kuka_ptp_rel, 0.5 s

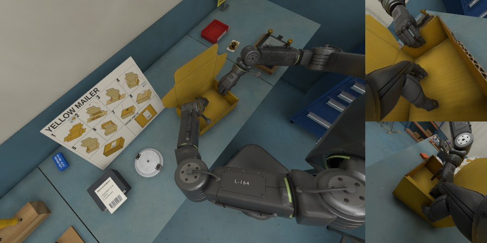R joints 43 29 -56 89 76 -65 -45, 487 -41 49, 2 2 -100, 7 100 2, 3, tips 14 38 99, 18 53 104, 2 54 103, -10 54 102, -23 54 92. L joints 64 40 -93 86 95 -36 -40, 511 107 15, 2 -1 -100, -29 96 -2, 62, tips 10 -2 104, 18 -77 105, 3 -78 105, -10 -77 102, -23 -79 90. Torso joints 734. Base. Camera 288 425 800, 29 -24 -93, -69 -72 -3

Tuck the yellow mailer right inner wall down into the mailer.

R: PTP_REL {A1 -2.67, A2 1.47, A3 2.58, A4 -0.10, A5 4.42, A6 2.78, A7 -5.29}
R: GRIP(0.0)
R: SET_ring({ring_x -0.6, ring_y 0.9, ring_z 0.4})
L: PTP_REL {A1 -0.08, A2 0.22, A3 0.08, A4 0.12, A5 0.15, A6 0.05, A7 -0.24}
L: GRIP(61.7)
